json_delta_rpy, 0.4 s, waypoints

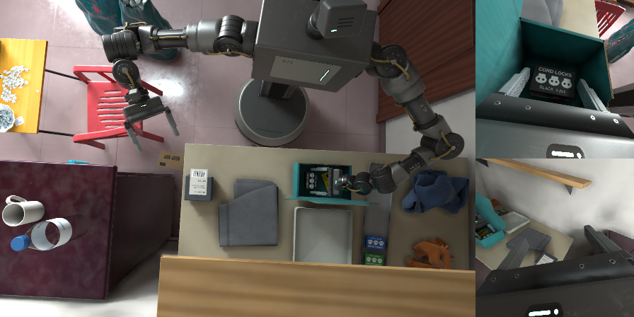R 464 -421 447, 81 53 -23, 58 -72 38, 110. L 493 183 50, 9 -79 -60, -99 -12 0, 93. Base. Camera 536 -162 1235, -7 -1 -100, -17 99 0

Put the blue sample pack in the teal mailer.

{"right": {"position": {"x": -0.5, "y": 0.4, "z": 0.4}}, "left": {"position": {"x": -8.4, "y": 71.2, "z": 64.0}, "rotation": {"roll": -0.4, "pitch": -0.1, "yaw": 14.0}}, "base": {"forward": 0.1, "left": 0.0, "turn_left": 0.0}}
